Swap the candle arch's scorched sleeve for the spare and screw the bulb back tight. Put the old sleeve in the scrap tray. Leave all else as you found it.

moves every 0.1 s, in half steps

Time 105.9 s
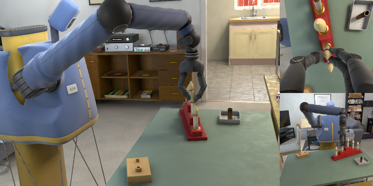C516 R556614639500600500596500474012t500482676i515517678m485515678e478513564

hold
hold
hold
Rt500507498
R499496503500502500500t500504499i500497499m500497499e499494506
R499496503498504501500t500499500i500501500m500501500e497488511
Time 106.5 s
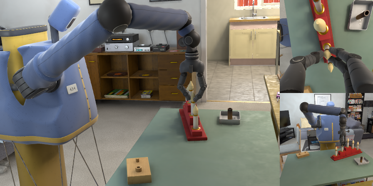C516 R556614639500600500596500473012t500482676i515517678m485515678e478513564

R499496503498500501500t500499500i500502500m500502500e499490510
R500496504500492500500t500497500i500503500m500503500
R499498503500476500500t500497500i500504500m500504500
R499498503500458500500t500495500i500505500m500507500
R499498503500432500500e494484509
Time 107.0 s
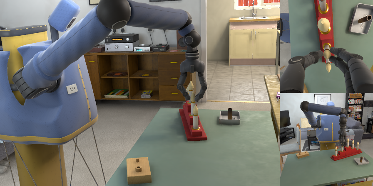C516 R557614639499600500599500488021t500477676i515521678m485520678e477510566

R498496501500412500500t500498500
R500496500499402498500e490474514
R500498500500400500500
R501498502500400500500e489474516
R499498503500398500500
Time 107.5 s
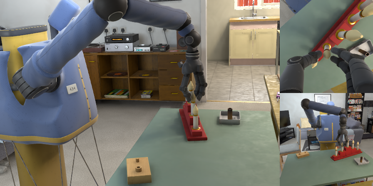C516 R557614639500600500574500567026t500475677i515523678m485524678e474503570

R499498503500396500500e488472519
R499496503500394500500
R501496502500396500500e489472524
R501496502500396500500
R501498502500396500500e488470526
